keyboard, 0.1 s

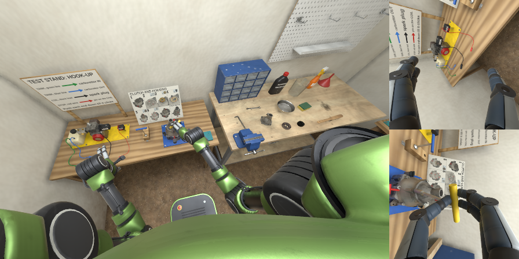R -133 701 463, -66 27 70, -19 -96 19, 7, tips 0 -12 145, 12 12 146, -12 12 146. L -457 686 236, -46 65 61, 39 76 -51, 126, tips 0 75 145, 12 -74 147, -12 -74 147. Base. Head -12 58. Camera 1834, 0 85 53, 100 0 0

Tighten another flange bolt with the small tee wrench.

R> a2 r1 k1 e3 j1 x7
